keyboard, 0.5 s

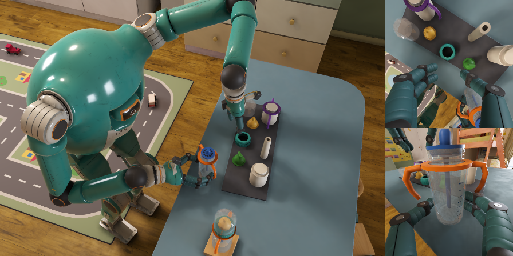R 47 1054 690, 93 22 29, 30 -1 -95, 53, tips 0 -35 146, 12 35 147, -12 34 147. L 152 957 808, 14 98 11, 22 7 -97, 42, tips 0 30 146, 12 -29 147, -12 -29 147. Base. Camera 1893, 0 77 63, 100 0 0

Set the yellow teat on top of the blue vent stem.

R> x15 L> d31 f19 w37 q20 l3
